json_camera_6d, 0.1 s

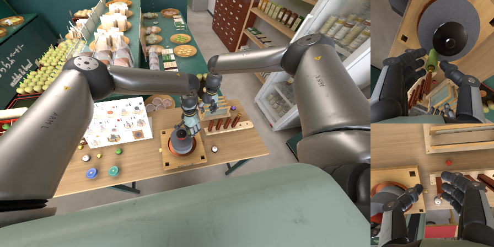R 141 -88 792, 1 55 84, 98 -17 10, 34, tips 0 -27 145, 23 25 146, 0 25 146, -23 25 146. L 28 39 694, 6 61 79, -65 -58 49, 29, tips 0 24 145, 23 -20 146, 0 -23 147, -23 -19 146. Base. Camera 803, 0 -55 -84
{"right": {"position": [0.141, -0.088, 0.792], "rotation": [-0.192, -0.819, 0.541, 0.981, -0.165, 0.099], "gripper": 0.034, "thumb": [0.000, -0.027, 0.145], "index": [0.023, 0.025, 0.146], "middle": [0.000, 0.025, 0.146], "ring": [-0.023, 0.025, 0.146]}, "left": {"position": [0.028, 0.039, 0.694], "rotation": [-0.757, 0.540, -0.367, -0.651, -0.576, 0.495], "gripper": 0.029, "thumb": [0.000, 0.024, 0.145], "index": [0.023, -0.020, 0.146], "middle": [0.000, -0.023, 0.147], "ring": [-0.023, -0.019, 0.146]}, "base": [0.000, 0.000, 0.000]}

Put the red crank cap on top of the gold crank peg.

{"right": {"position": [0.141, -0.088, 0.792], "rotation": [-0.192, -0.819, 0.541, 0.981, -0.166, 0.097], "gripper": 0.035, "thumb": [0.000, -0.027, 0.145], "index": [0.023, 0.025, 0.146], "middle": [0.000, 0.025, 0.146], "ring": [-0.023, 0.025, 0.146]}, "left": {"position": [0.028, 0.039, 0.694], "rotation": [-0.757, 0.540, -0.367, -0.651, -0.576, 0.495], "gripper": 0.031, "thumb": [0.000, 0.025, 0.145], "index": [0.023, -0.024, 0.146], "middle": [0.000, -0.024, 0.146], "ring": [-0.023, -0.023, 0.147]}, "base": [0.000, 0.000, 0.000]}
